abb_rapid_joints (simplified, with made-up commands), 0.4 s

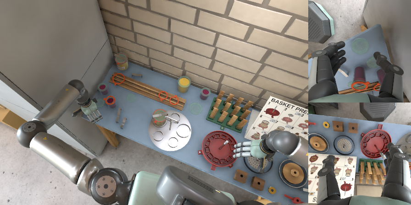R joints 142 62 -127 142 -80 22 73, 351 -290 267, -1 0 -100, 0 100 0, 126, tips 0 -75 145, 23 74 147, 0 74 147, -23 74 147. L joints 98 78 -119 92 -70 1 -27, 433 540 64, -1 0 -100, 65 76 0, 72, tips 0 46 145, 23 -44 147, 0 -44 147, -23 -43 147. Torso joints 781. Base. Camera 50 68 1291, 40 11 -91, 24 -97 -1
T_ROB_R: MoveAbsJ [142.3,62.5,-127.3,141.5,-79.7,22.3,73.4], v10, fine, tool0;
T_ROB_R: g_MoveTo 126.1;
T_ROB_R: Set_thumb [0.0,-75.3,145.1];
T_ROB_R: Set_index [23.0,73.6,146.7];
T_ROB_R: Set_middle [0.0,73.6,146.7];
T_ROB_R: Set_ring [-23.0,73.6,146.7];
T_ROB_L: MoveAbsJ [98.2,78.2,-118.6,92.5,-69.5,0.8,-26.9], v10, fine, tool0;
T_ROB_L: g_MoveTo 72.4;
T_ROB_L: Set_thumb [0.0,45.9,145.5];
T_ROB_L: Set_index [23.0,-43.7,146.9];
T_ROB_L: Set_middle [0.0,-44.2,146.6];
T_ROB_L: Set_ring [-23.0,-43.3,146.9];
Set_torso [781.1];
Set_base [0.0,0.0,0.0];

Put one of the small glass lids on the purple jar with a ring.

T_ROB_L: MoveAbsJ [97.3,76.4,-123.0,90.7,-64.2,1.4,-26.8], v80, fine, tool0;
T_ROB_L: g_MoveTo 71.9;
T_ROB_L: Set_thumb [0.0,45.8,145.5];
T_ROB_L: Set_index [23.0,-44.1,146.9];
T_ROB_L: Set_middle [0.0,-43.9,147.3];
T_ROB_L: Set_ring [-23.0,-43.0,146.9];
Set_base [-0.1,0.1,0.0];
